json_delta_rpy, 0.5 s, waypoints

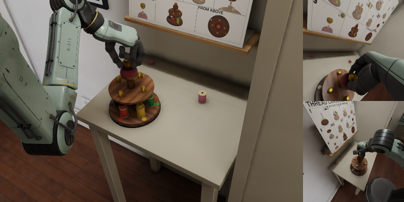R 476 204 211, 1 0 -100, 80 -60 0, 22, tips 18 35 148, 31 77 150, 8 76 150, -13 52 68. Camera 41 -454 800, 44 56 -70, 74 -67 -8

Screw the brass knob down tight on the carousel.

{"arm": {"position": {"x": -0.7, "y": -0.2, "z": 0.0}, "rotation": {"roll": -0.3, "pitch": 0.4, "yaw": 33.6}, "grip": 0.27, "thumb": {"thumb_x": 0.6, "thumb_y": -4.3, "thumb_z": -0.1}, "index": {"index_x": 0.0, "index_y": 5.1, "index_z": 0.0}, "middle": {"middle_x": -0.1, "middle_y": 4.9, "middle_z": 0.0}, "ring": {"ring_x": 0.0, "ring_y": 0.1, "ring_z": 0.0}}}
